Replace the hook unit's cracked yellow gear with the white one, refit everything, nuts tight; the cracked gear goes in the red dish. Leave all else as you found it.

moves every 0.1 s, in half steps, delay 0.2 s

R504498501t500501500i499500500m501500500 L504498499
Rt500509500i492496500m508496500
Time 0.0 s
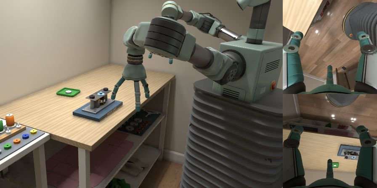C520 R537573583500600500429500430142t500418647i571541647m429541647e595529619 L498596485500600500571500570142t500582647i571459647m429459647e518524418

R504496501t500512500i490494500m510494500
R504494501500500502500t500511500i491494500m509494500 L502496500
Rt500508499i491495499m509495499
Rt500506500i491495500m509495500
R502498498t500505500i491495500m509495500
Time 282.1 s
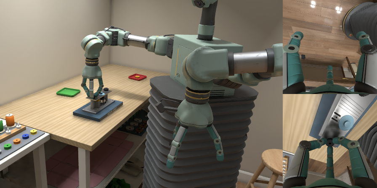C520 R449613536500600500586500449018t500483645i516508646m485509645e465553604 L538596398500600500471500596142t500582647i571459647m429459647e606523384

R502496502500638500500t500506497i490496495m508493495
R502496502500630502500
R502496502500598500500
R502496502500558500500t500505498i493497497m506495497
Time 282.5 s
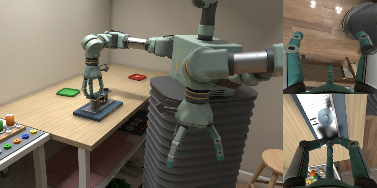C520 R449613536500600500524500403019t500483645i516508646m485509646e465557605 L538596398500600500471500596142t500582647i571459647m429459647e606524385

R502496502500526500500t500502499i498499499m502498499
R502496502500506500500t500499500i501500500m499501500
R502498502500466500500t500498500i501501500m498501500
R502498502500422500500t500497500i502502500m497502500
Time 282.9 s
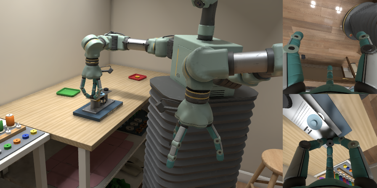C520 R449613536500600500489500401020t500482646i516509646m484509646e465560604 L538596398500600500471500596142t500582647i571459647m429459647e606524385

R502498502500388500500t500497500i502502500
R502498502500374500500
R502498502500372500500i502501500
R502498502500372500500t500498500m499501500
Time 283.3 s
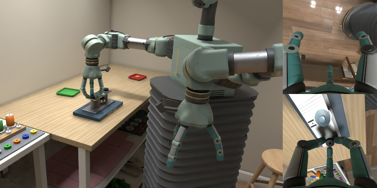C520 R449613536500600500532500405026t500479646i519511646m481510646e465558604 L538596398500600500471500596142t500582647i571459647m429459647e606524385

R500498502500372500500i502501500m498501500
R502498502500372500500t500498501m498501501
R502498502500372500500
R502496502500378500500t500503501i497498501m502499501
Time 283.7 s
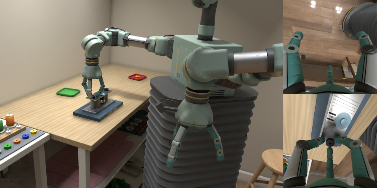C520 R449613536500600500587500451030t500477646i520512646m480511646e465553605 L538596398500600500471500596142t500582647i571459647m429459647e606524385

R502498502500406500500t500511500i490494500m510494500
R502498502500440500500t500512500i490494500m511494500
R502498502500472500500t500502499i497498499m503498499
Rt500504497i493496495m507496495
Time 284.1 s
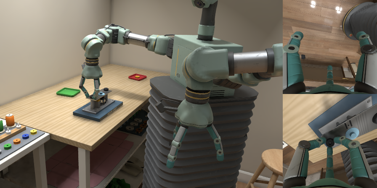C520 R449613536500600500599500514022t500482647i517509647m483510647e465549604 L538596398500600500471500596142t500582647i571459647m429459647e606524385

Rt500509494i487492491m514493491
Rt500513493i484491490m517492490
hold
Rt500511495i486491492
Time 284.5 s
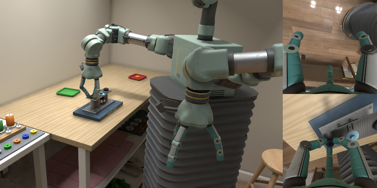C520 R449613536500600500598500522018t500484646i515509646m484508646e465549604 L538596398500600500471500596142t500582647i571459647m429459647e606524385

R502496500498518500500
R502496500498552500500
R502496500500584500500
R502496502500602500500
R502496502500598500500i484493492m514491492
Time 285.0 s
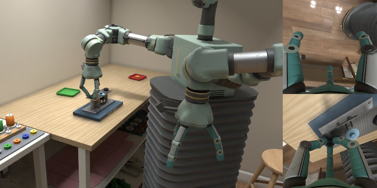C520 R449613536500600500600500506018t500484646i516508646m485509646e465549604 L538596398500600500471500596142t500582647i571459647m429459647e606524385

R502496502500582500500
R502496502500566500500
R502496502500558500500
R502496502500556500500i483494491m513489492
